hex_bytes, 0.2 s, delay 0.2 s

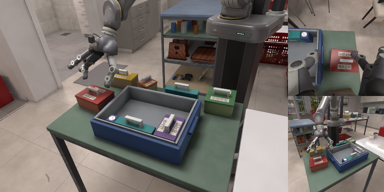R -229 376 712, -37 81 -45, -84 -9 53, 96, tips 0 -61 176, 30 124 157, 0 58 178, -30 122 159. Camera 1287, -5 56 83, 100 9 0

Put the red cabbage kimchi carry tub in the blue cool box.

73B8CA8937DB7EA8195E5800800800800800800800800800800800800
